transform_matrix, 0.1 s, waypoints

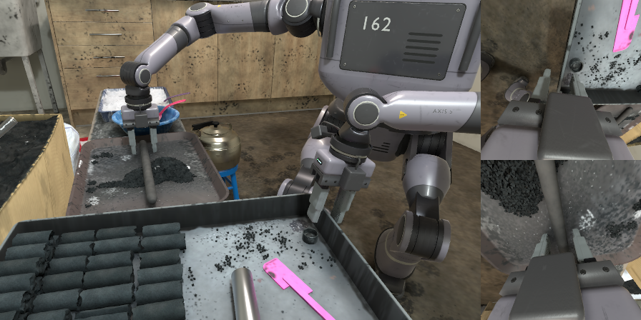R 337 -584 17, 0 0 -100, 72 -69 0, 46. L 439 -39 45, 10 -13 -99, 63 -76 17, 40. Camera 967 38 402, -80 -40 -44, -46 89 3
right matrix: 0.693 0.721 -0.003 0.337 0.721 -0.693 -0.004 -0.584 -0.005 0.000 -1.000 0.017; gripper: 0.046
left matrix: 0.770 0.631 0.100 0.439 0.638 -0.758 -0.132 -0.039 -0.008 0.166 -0.986 0.045; gripper: 0.040

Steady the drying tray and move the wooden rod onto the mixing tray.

right matrix: 0.698 0.716 -0.005 0.337 0.716 -0.698 -0.001 -0.584 -0.004 -0.003 -1.000 0.052
left matrix: 0.770 0.631 0.098 0.436 0.638 -0.759 -0.131 -0.036 -0.008 0.163 -0.987 0.073
